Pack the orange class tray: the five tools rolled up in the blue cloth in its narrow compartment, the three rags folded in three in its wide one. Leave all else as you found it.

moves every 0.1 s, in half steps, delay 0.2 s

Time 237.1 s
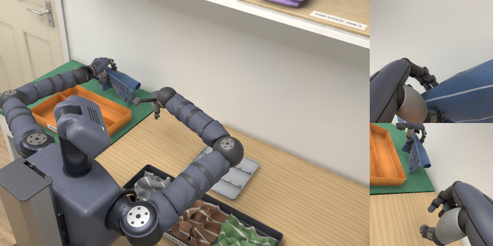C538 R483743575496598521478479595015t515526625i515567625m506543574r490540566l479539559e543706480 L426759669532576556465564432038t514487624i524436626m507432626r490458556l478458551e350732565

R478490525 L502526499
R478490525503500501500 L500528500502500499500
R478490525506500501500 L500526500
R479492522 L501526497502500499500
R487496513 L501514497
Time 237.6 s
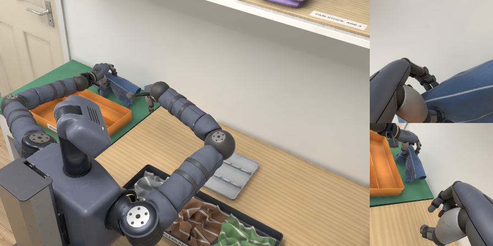C538 R477740582495597523479476595015t515526625i515567625m506543574r490540566l479539559e537705485 L426767669532575558466566433038t514487624i524436626m507432626r490458556l478458551e350737565

L502504499
hold
hold
hold
hold
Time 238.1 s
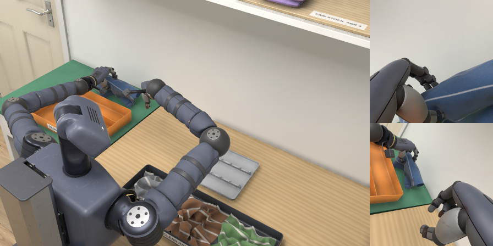C538 R474739585495597525479474594014t515526625i515567625m506543574r490540566l479539559e534705488 L426771669533574558467567433038t514487624i524436626m507432626r490458556l478458551e350740565

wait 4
L493498490
L486498480
R499498498 L484500477
L484498477
L486500476
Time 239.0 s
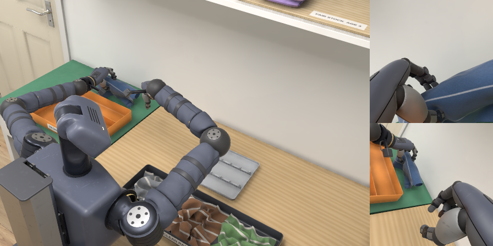C538 R474740585495597525479474594014t515526625i515567625m506543574r490540566l479539559e534705488 L425770667532574558467567433038t514487624i524436626m507432626r490458556l478458551e348740564

L485498479
L487500477
L484498477
L484498477
L484498477
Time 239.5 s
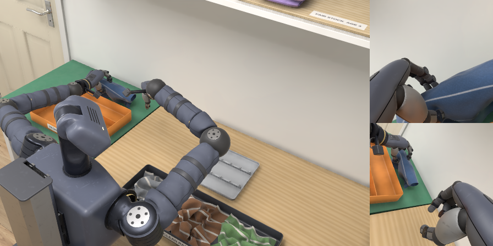C538 R474739585495597525479474594014t515526625i515567625m506543574r490540566l479539559e534705488 L421770661533574558467567433038t514487624i524436626m507432626r490458556l478458551e342738560

L487498477
L488500479
L493498486
hold
hold
